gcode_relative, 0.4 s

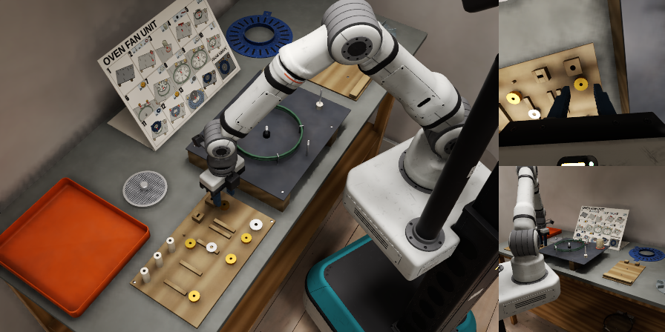R 290 480 58, 0 0 -100, 27 -96 0, 38. Base. Camera -401 826 1170, 52 -32 -79, -52 -85 0

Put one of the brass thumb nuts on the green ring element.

G91 G1 X-0.8 Y0.9 Z-6.7 A-0.1 B0.0 C1.1 S37.9
